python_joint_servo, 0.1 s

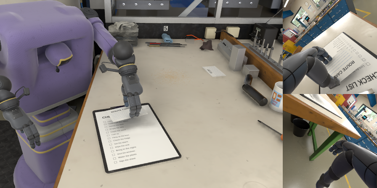R joints 56 70 -63 137 -146 74 -111, 454 -275 799, -1 0 -100, 100 0 -1, 83, tips 17 -11 104, 26 92 107, 7 92 107. L joints 77 -5 -37 63 24 -81 17, 695 -2 906, 3 -1 -100, -93 37 -3, 54, tips 16 -6 106, 26 -76 107, 7 -76 107. Torso joints 225. Camera 1205 -492 1361, -59 64 -49, 72 69 1
right.servo_j([0.975, 1.221, -1.091, 2.396, -2.544, 1.295, -1.941])
right.gripper.move(0.083)
right.move_thumb(0.017, -0.011, 0.104)
right.move_index(0.026, 0.092, 0.107)
right.move_middle(0.007, 0.092, 0.107)
left.servo_j([1.342, -0.087, -0.651, 1.106, 0.417, -1.421, 0.295])
left.gripper.move(0.054)
left.move_thumb(0.016, -0.006, 0.106)
left.move_index(0.026, -0.076, 0.107)
left.move_middle(0.007, -0.076, 0.107)
torso.move(0.225)

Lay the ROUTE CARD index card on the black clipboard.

left.servo_j([1.449, -0.120, -0.756, 0.862, 0.516, -1.244, 0.290])
left.gripper.move(0.039)
left.move_thumb(0.017, -0.013, 0.106)
left.move_index(0.026, -0.071, 0.107)
left.move_middle(0.007, -0.075, 0.107)
